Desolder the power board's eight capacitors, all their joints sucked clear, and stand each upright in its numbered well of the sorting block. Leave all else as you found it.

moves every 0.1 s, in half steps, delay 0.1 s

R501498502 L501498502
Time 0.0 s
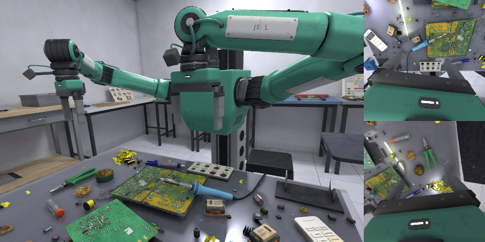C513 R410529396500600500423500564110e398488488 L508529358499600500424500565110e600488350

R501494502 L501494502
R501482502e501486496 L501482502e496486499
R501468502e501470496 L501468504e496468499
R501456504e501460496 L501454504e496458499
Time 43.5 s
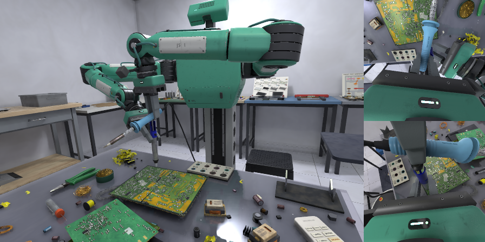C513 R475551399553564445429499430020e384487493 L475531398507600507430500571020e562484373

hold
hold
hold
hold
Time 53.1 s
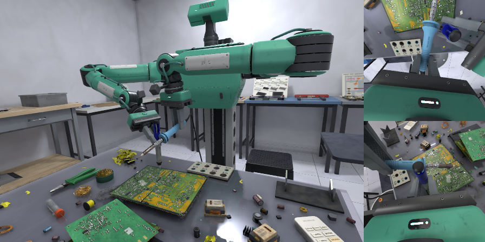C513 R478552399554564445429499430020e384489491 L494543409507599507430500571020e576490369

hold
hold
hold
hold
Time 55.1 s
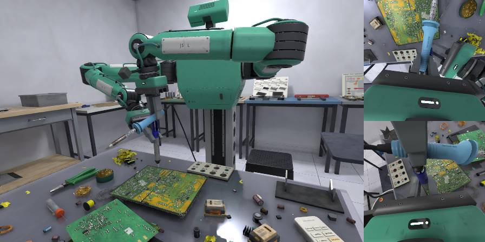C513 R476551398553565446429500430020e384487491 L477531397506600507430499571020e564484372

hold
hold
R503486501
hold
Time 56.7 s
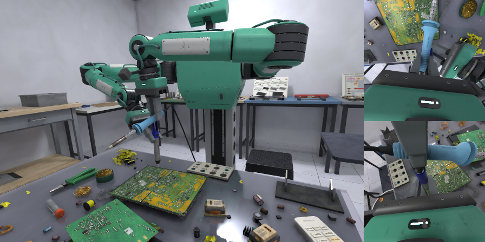C513 R477549398554564445429499430020e384487491 L477530396506600507430499571020e565483372

R501498502 L532480495
L545484495
R504504501 L557492499
R505502496 L563502516
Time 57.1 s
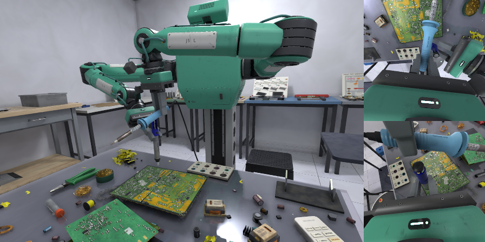C513 R477549397554564445429499430020e384487491 L485527396507600507430500571020e573482370

R504498494 L566512537e547508490
R504498494 L562528546e542512494
R504500494e504502488 L557542550
R504500494e504500488 L552552552
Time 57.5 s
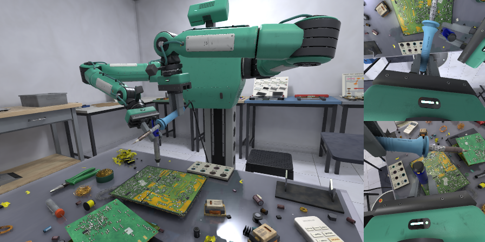C513 R477549396554564445429499430020e385487489 L498532403507600507430500571020e583485369

R504498492e506494485 L547558556
R504504494 L544574559
R504500494 L535576560
R505500496 L525570559
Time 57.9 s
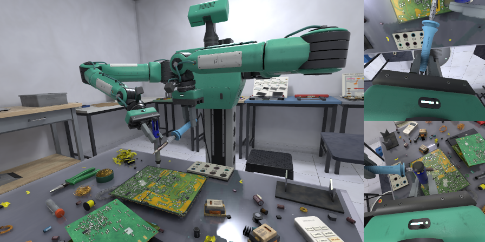C513 R478549394554564445429499430020e385486487 L508546415507600507430500571020e586493368

R503500497 L512560553
R502500499 L504548543
L501538534
L496526520
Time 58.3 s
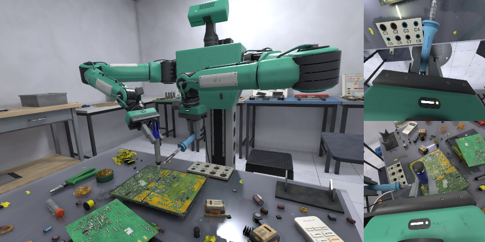C513 R478550393554564445429499430020e386486487 L510559426507599507430500571020e581501369

L493516509
L495508504
hold
L503498501
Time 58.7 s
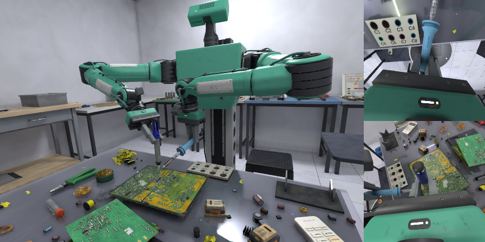C513 R478550393554564445429499430020e386486487 L508563428507599507430500571020e579503370

hold
hold
hold
L500500500
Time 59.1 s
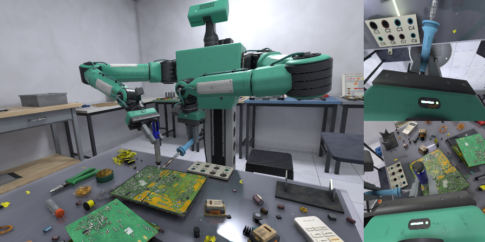C513 R478549393554564445429499430020e386486487 L508563428507599507430500571020e580503370

L500502500
L501504502
L503504503
L503502503
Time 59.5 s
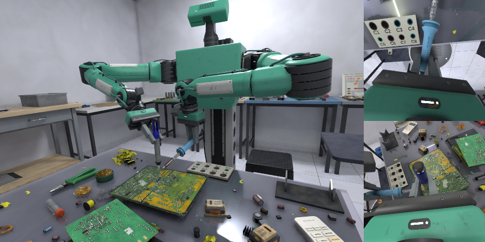C513 R478549393554564445429499430020e386486487 L508564428507599507430500571020e579504370

L503500501
hold
L503498501500500500500
hold
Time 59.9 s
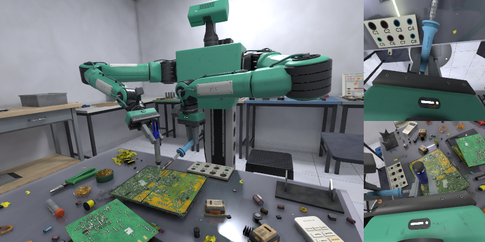C513 R478549393554564445429499430020e386486487 L508564428507600507430500571020e579504370

hold
hold
hold
hold
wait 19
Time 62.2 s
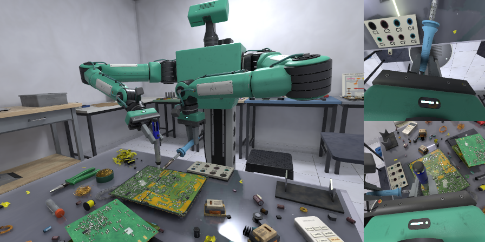C513 R478549393554564445429499430020e386486487 L508564428507600507430500571020e579504370

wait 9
L504494499
L511476483
R504500501 L520456466
R508506506 L511446452
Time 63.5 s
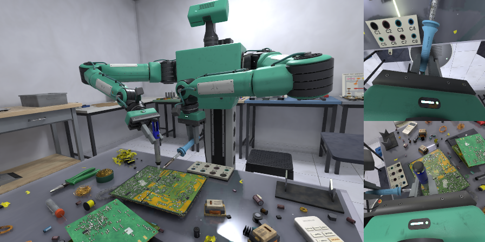C513 R478550393554564445429499430020e386487487 L510561425507600507430500571020e584501369

R511512509 L492444441
R507510508 L474446437
R503508503 L462448439
L458452447
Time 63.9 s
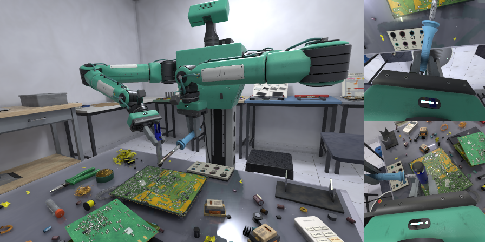C513 R479552394554564445429499430020e386489487 L507549412507599507430500571020e586494368

R503502501 L460460457
L465476472
L472492486
L479498501
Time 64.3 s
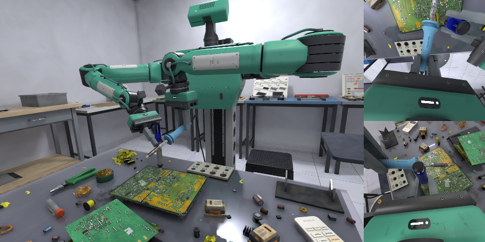C513 R479552394554564445429499430020e386489487 L498542404507599507430500571020e581491369

L486498509
L495498510
hold
hold
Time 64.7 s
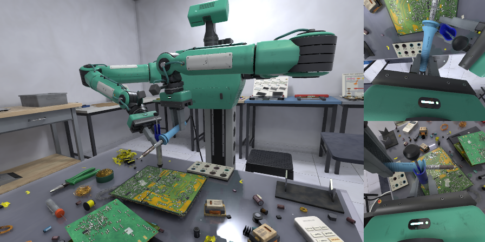C513 R479552394554564445429499430020e385489487 L495542405507600506429501571020e579491369

hold
hold
R503496501 L501476491e506484498
R503494501 L501450478
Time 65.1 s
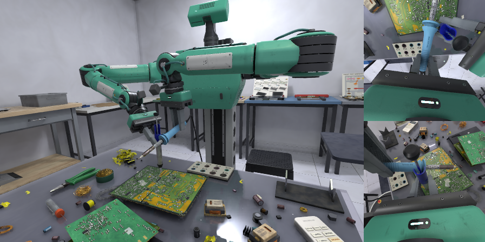C513 R479552395554564445429499430020e385489487 L495542404507600507429501571020e579489369

R504490499 L491436469
R501488497 L479434463
R496484495 L462426456
R494486496 L449426456
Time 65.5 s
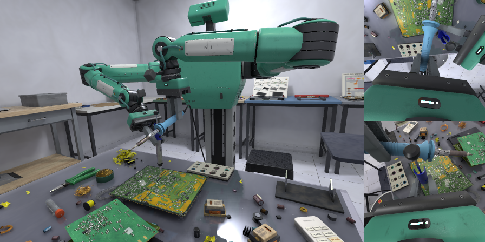C513 R479550394553564445429499430020e386487487 L492528397507600507430500571020e576482370

L442446473
R503496501 L444472492
L465506504
L489532506e486514503
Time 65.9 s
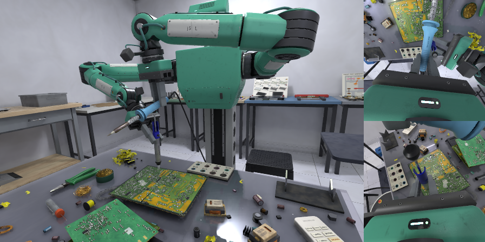C513 R478549393554564445429499430020e386486487 L480519392507599507430500571020e566478372

L501546504e497522499
R504496501 L504546501e499524498
L503546501
L503542503
